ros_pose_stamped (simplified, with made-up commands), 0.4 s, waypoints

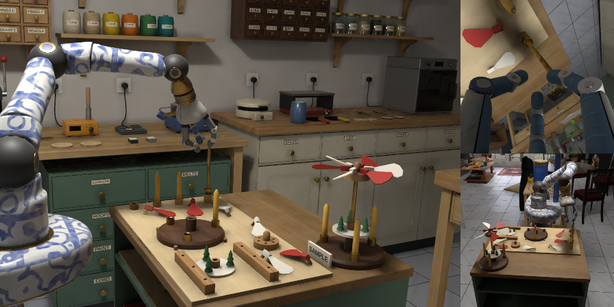R 597 229 205, 42 18 -89, 82 35 45, 30, tips 0 -23 147, 20 12 147, -20 11 147. Base. Camera 0 -1167 519, 43 87 -22, 90 -44 4
pose: {position: {x: 0.5967, y: 0.2292, z: 0.2045}, orientation: {x: 0.534, y: 0.813, z: 0.194, w: 0.128}}
gripper: {position: 0.0295}
thumb: {thumb_x: 0.0000, thumb_y: -0.0227, thumb_z: 0.1468}
index: {index_x: 0.0199, index_y: 0.0115, index_z: 0.1466}
middle: {middle_x: -0.0196, middle_y: 0.0113, middle_z: 0.1467}
base: {forward: 0.0000, left: 0.0000, turn_left: 0.000}

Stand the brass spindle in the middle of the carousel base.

pose: {position: {x: 0.6048, y: 0.2444, z: 0.2064}, orientation: {x: 0.528, y: 0.815, z: 0.205, w: 0.126}}
gripper: {position: 0.0294}
thumb: {thumb_x: 0.0000, thumb_y: -0.0226, thumb_z: 0.1468}
index: {index_x: 0.0191, index_y: 0.0110, index_z: 0.1465}
middle: {middle_x: -0.0192, middle_y: 0.0109, middle_z: 0.1466}
base: {forward: 0.0000, left: 0.0001, turn_left: 0.000}
